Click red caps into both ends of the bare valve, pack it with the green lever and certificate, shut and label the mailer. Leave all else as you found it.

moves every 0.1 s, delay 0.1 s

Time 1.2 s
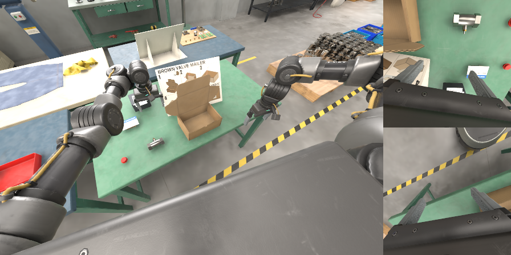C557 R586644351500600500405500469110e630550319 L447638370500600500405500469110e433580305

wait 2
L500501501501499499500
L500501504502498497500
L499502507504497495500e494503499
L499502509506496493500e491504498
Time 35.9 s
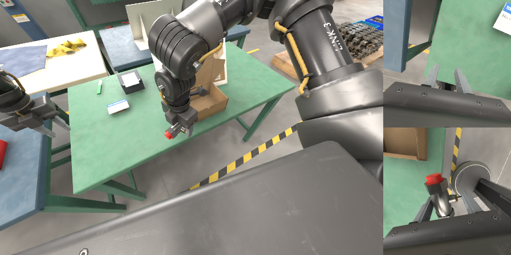C557 R491605314500600501575500434065e541513339 L384602310500600500582500558038e359514256

B513500486
B526499470
L501502505 B539498455
B550498445
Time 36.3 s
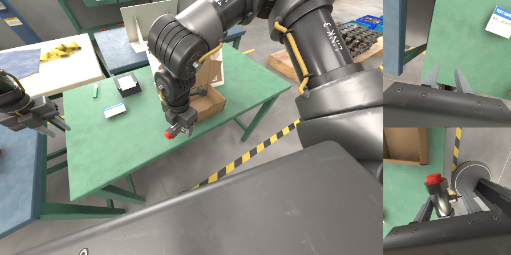C557 R491605314500600501575501434065e541513341 L384602310501600501582499558038e359515258

R502501504 L501501505 B556497440
B558497435
B556497438
L502499499 B548498447
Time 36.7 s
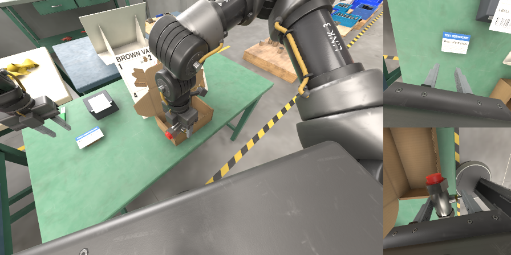C557 R492606313501600501575500434065e542513339 L384603310501600500582499558038e360514256

B538498457
R500496497 B525499472
L500498495 B510499489
R499496495
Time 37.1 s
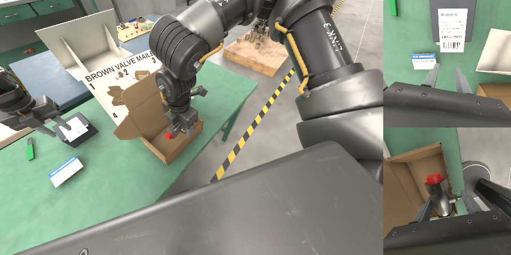C557 R492606313500600500575500434065e542513338 L384603310500600499582500558038e360514255

hold
hold
L500501502
hold
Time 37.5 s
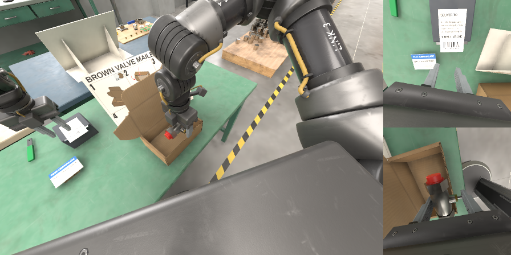C557 R491605314500600501575500434065e541513340 L384602310501600500582499558038e359515257

hold
hold
hold
hold
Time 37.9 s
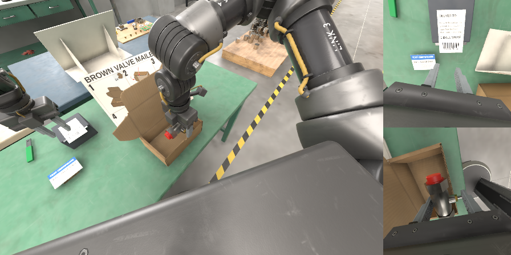C557 R491605314500600501575500434065e541513340 L384602310500600500582499558038e359515257

hold
R497500508 L491501499 B500500500
R492503516500499500500 L480501498
R486509527 L465503498
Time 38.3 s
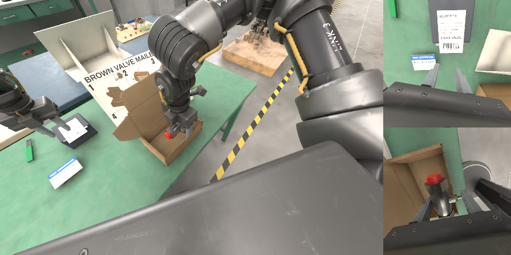C557 R491606315500600501575500434065e541513340 L382603310500600500582500558038e359515256

R482515534500499501500 L452506498500499500500
R485519530500499501500 L444507497
R490519521 L441507497e494506492
R496513510501499500500 L441507496
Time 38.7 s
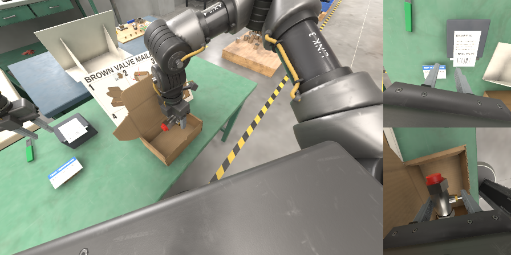C557 R485612327500600499576499435065e540520342 L364605309501600500581499558038e355518250

R499505502 L440508496500499501500
R500500499 L441512496
L442515497e498521511
L449522498
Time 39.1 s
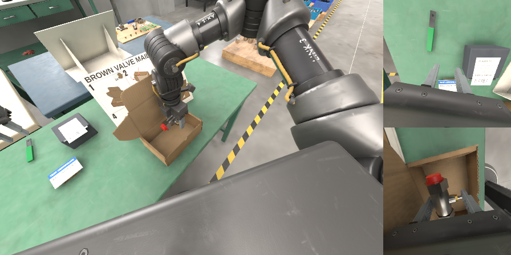C557 R484616330500600500576500436065e538523343 L335610308501600500581499559038e353525252

L458527498
R500498500 L474526499e500526512
L486522500e499521506
L495514500500499501500
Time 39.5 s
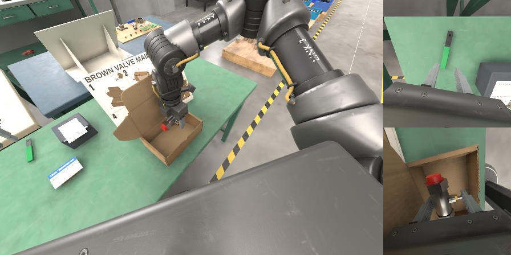C557 R484617330500600500576500435065e538523342 L320619307501600500581499559038e354533257

L499505500
hold
hold
L500500500
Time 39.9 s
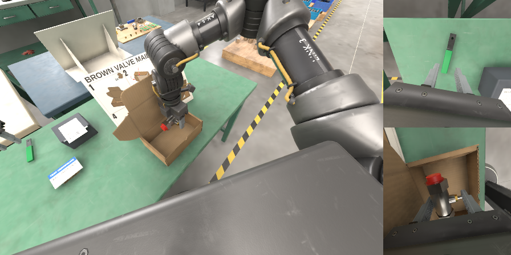C557 R483617330500600500576500435065e538523343 L319623307500600499580500560038e354536259

hold
hold
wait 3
L501499499
hold
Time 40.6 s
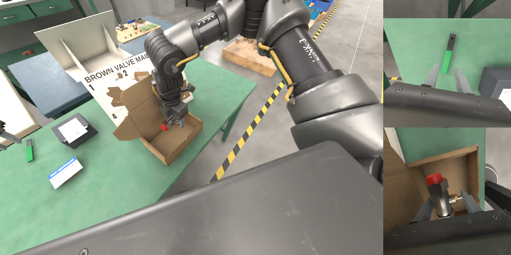C557 R483617330500600500576500435065e538523343 L319623307500600500580500560038e354536259

hold
hold
R500506500 L502505498
R500515500 L504513495e494510491
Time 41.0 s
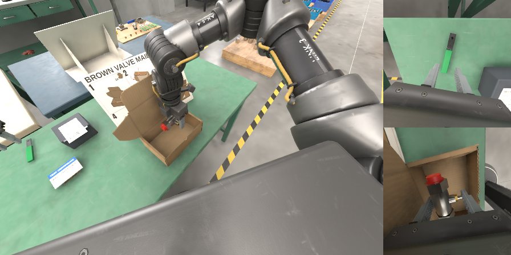C557 R483617330500600500576500435065e538523343 L319623307500600500580500560038e354536258

R500527500 L505524494500499500500
R500535500e493525504 L504531494
R500536500e494525504 L504531496500499500500
R500529501e496521503 L502526498e496520498
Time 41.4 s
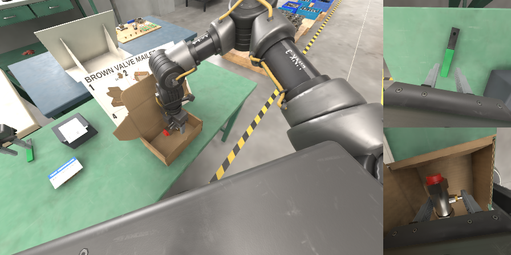C557 R484632330501600500576499436065e535534345 L321635305500600499579500561038e351544255

R501518500e499513502 L501517499
R501508500e500507501 L500508499
R500501499e500501500 L501501500501500500500
hold
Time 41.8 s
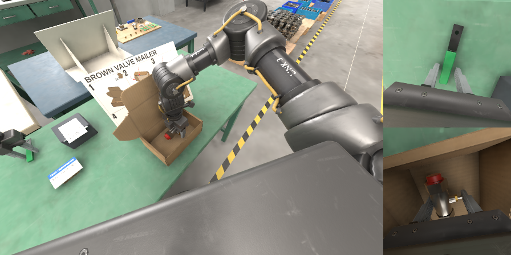C557 R483637330500600500576500435065e535538345 L321640305500600500579500561038e351548255

hold
R500501500500500500511 L500500500500500500462
hold
hold
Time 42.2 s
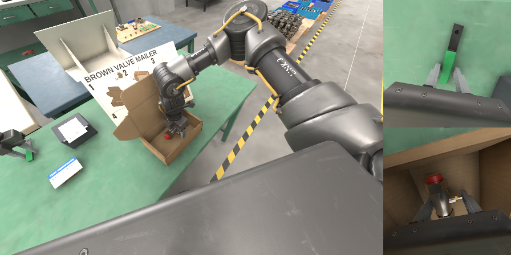C557 R483638330500600500576500435075e535539345 L321640305500600500579500561021e351548255

hold
hold
hold
R501492499 L500493500
R501482499 L501485500
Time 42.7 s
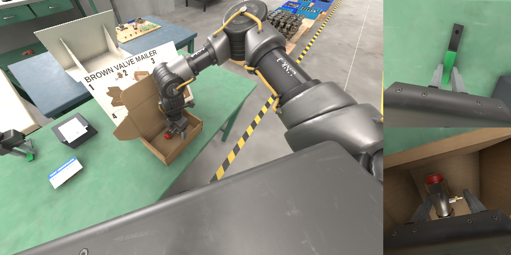C557 R484637330500600500576500435076e535538345 L321639305500600500579500561021e351547255

R500469500 L505474500
R501460499500499500510 L511466501
R501456497500494500500e506465493 L524464503501500501500
R502458494499487500500e506465492 L537467504
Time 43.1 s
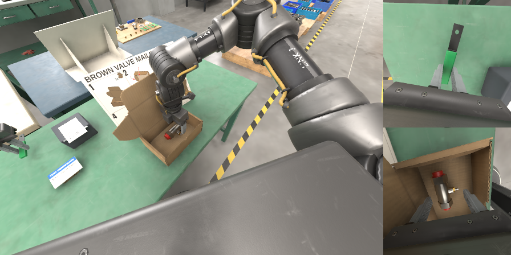C557 R484621330500600500579500438080e538526343 L326626305499600501579500561021e350540251

R503464489499478500500 L547471505501500501500e499477489
R504472484500470500500 L554475506e501479492
R505476481500465500500 L558477506501500500500e504479499
R505478480499463500500 L557477505e507477504
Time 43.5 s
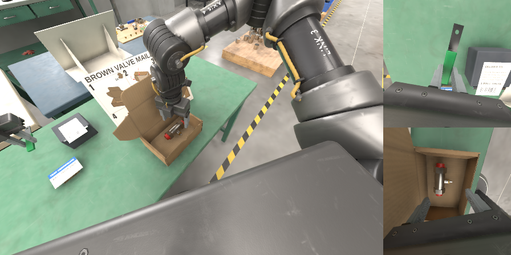C557 R485609325500600500595500468086e539517341 L345617307498600502579500561021e349533247

R504479481499463500500 L556477504e509475507
R504480481500463500500 L557477503500500500500e512474510
R503480482500463500500 L557476503e514475513
R503479483500463500500 L556474501e517472514
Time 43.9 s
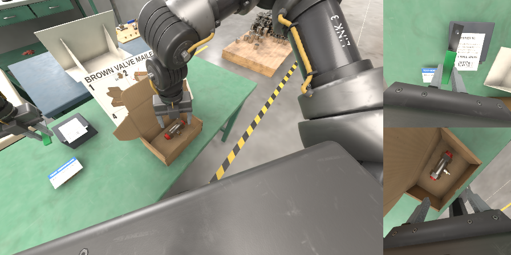C557 R486599316500600499595500530086e540506336 L372605309497600504579501561021e355520251

R502479485500463500500 L555473501e520469515
R502480485500463500500 L555472500e522471516
R502480485500463500500 L555471499499500498500e523474516
R501480486500463500500 L555470499e528469515
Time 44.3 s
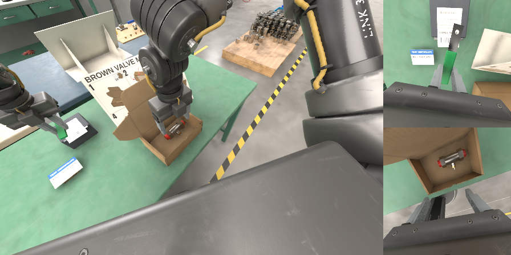C557 R487590309500600500565500576086e541498331 L394593308497600503579500561021e363508257

R501482488500466500500 L554469499e532465513
R501485490500471500500 L554468498498500499500e533468513
R501490494500482500500 L553469498498500498500e532474513
R500494497500491500500 L551472499498500498500e530478512
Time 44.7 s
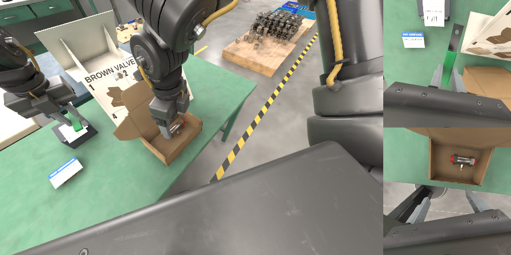C557 R487584305500600500531500595086e542494328 L414582308498600502579501561021e373497261

R499498499500496500500 L542478500498500498500e526484510
L531484500
L517491500
L506497500
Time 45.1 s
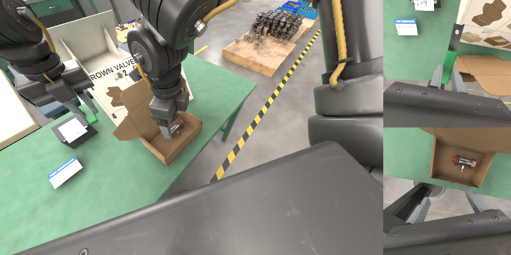C557 R487583305500600500526500597086e542492327 L430573307499600500579500561021e384490265

hold
hold
hold
hold
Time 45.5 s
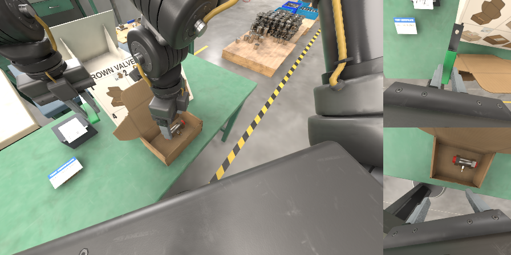C557 R487583305500600500526500597086e542492327 L430573307500600500579500561021e385489265

L501500501
hold
hold
hold
B500500502
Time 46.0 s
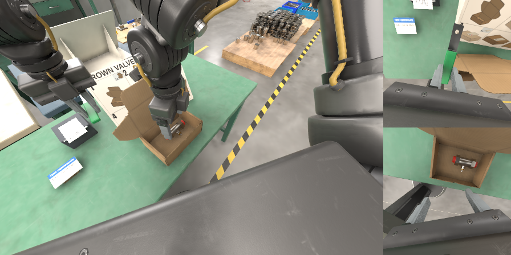C557 R487583305500600500526500597086e542492327 L431573308500600500579500561021e385489266

B500500508
B500500517
B500500526
B500500534
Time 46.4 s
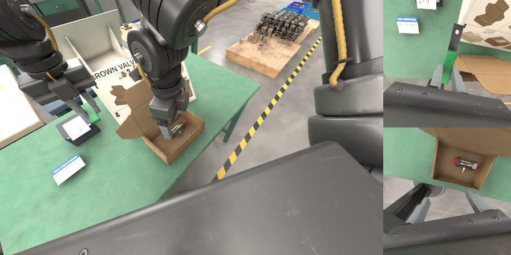C557 R487583305500600500526500597086e542492327 L430573308500600500579500561021e385489266

R499500499 L499500499 B500500543
B500500550
L499499499 B500500556
B500500562
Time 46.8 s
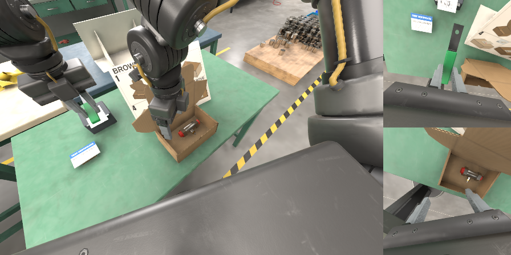C557 R487583305500600500526500597086e542492327 L430573307500600500579500561021e385489265

B500500567
L500500499 B500500572
R499499499 B500500576
B500500579
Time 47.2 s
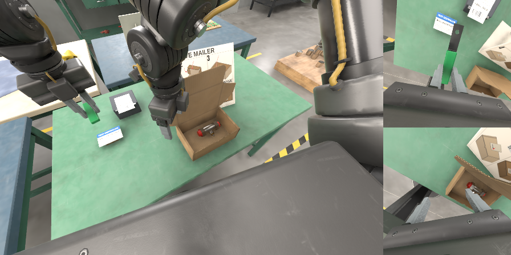C557 R487583304500600500526500597086e542492327 L430573307500600500579500561021e385489265

B500500580
B500500581
R501500500500499500500 B500500581
B500500579
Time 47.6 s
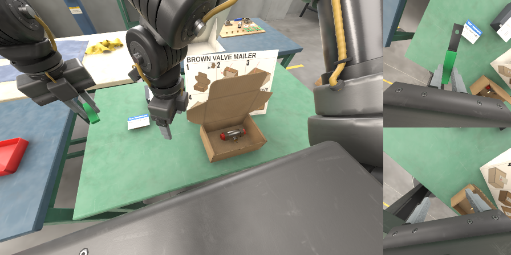C557 R487583304500600500526500597086e542492327 L430573307500600500579500561021e385489265

B500500576
B500500574
B500500571
B500500564
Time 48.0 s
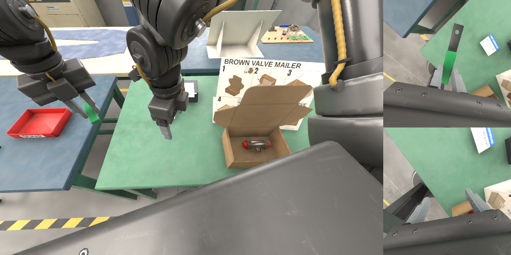C557 R487583305500600500525500597086e542492327 L430573307500600500579500561021e385489265

B500500558
B500500552
B500500546
B500500538
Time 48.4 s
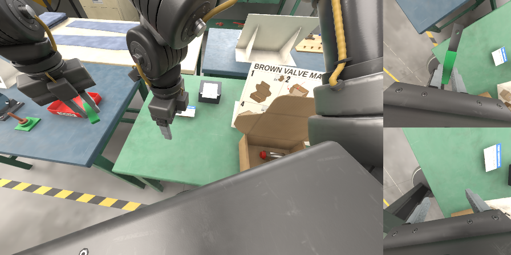C557 R487583305500600500525500597086e544492326 L430573307500600500579500561021e386489268

R501500500500501500500 B500500529
L501500501 B500500521
B500500512
L502499501
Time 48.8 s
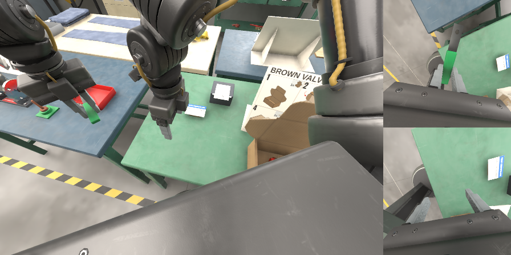C557 R487583305500600500526500597086e543492327 L430573308500600500579500561021e386489266

R501500500
hold
hold
hold
R503503508
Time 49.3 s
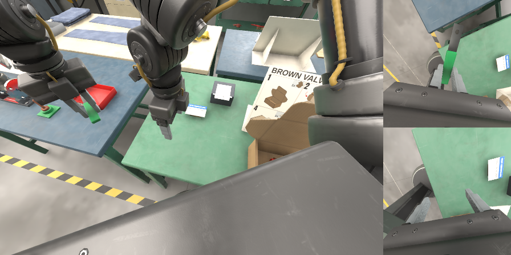C557 R487583304500600500526500597086e542492327 L431573308500600500579500561021e385489266

R506507518
R511512532
R515517543
R516519550500499500500
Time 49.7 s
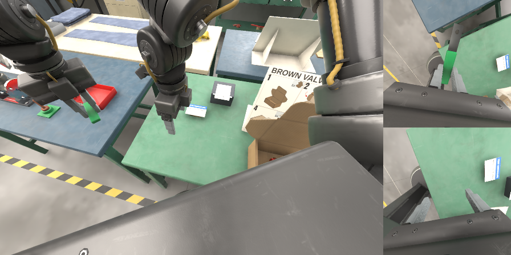C557 R490586312500600500526500597086e546496331 L431573308500600500579500561021e386489266

R517521552
R518522553e520518513
R518523553e518517511
R517524552501499500500
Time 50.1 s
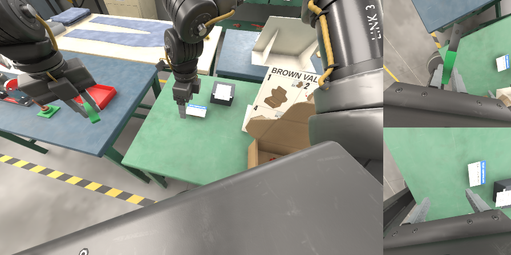C557 R497595334500600499525501597086e555504337 L431573308500600500579500561021e385489266

R516527551
R515532547
R513535540
R509534528501499501500
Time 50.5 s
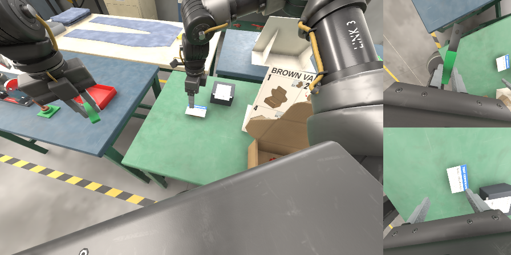C557 R504607355500600499524501597086e560514342 L431573308500600500579500561021e385489266

R505530517
R502520508501500500500
R500510502
hold
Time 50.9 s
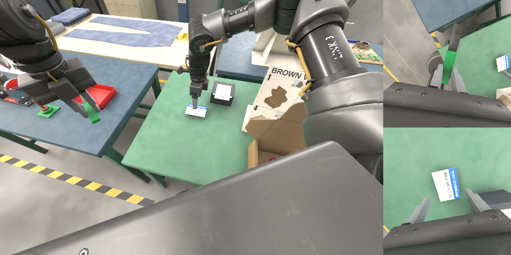C557 R508620364500600500524500597086e560523345 L431573308500600500579500561021e385489266

hold
hold
hold
hold
R500507500
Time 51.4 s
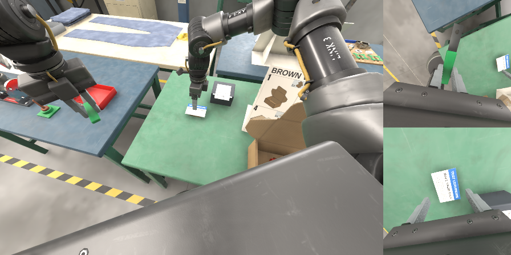C557 R507620364500600500524500597086e559523345 L431573308500600500579500561021e385489266

R500516500
R500528500
R499534501
R499531500e494519504
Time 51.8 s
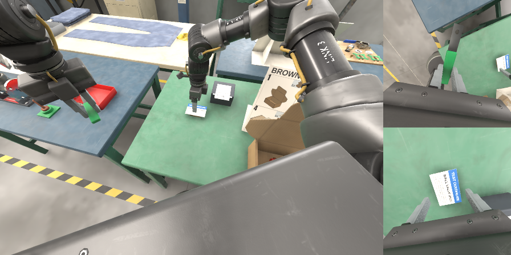C557 R507629364500600500524500597086e558531347 L431573308500600500579500561021e385489266

R499524500e496515503
R500514500e497507501
R500506500e498502500
Re500500500
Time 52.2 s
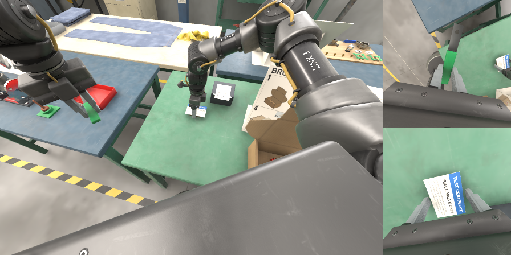C557 R507638364500600500524500597086e556534348 L431573308500600500579500561021e385489266

hold
hold
hold
R500500500500501500497
R500500500500501500496
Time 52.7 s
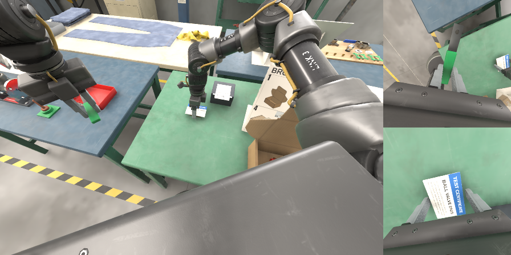C557 R507638364500600500524500597086e556535348 L431573308500600500579500561021e385489266

R500500500500500500500
hold
R500499499500500500497
hold
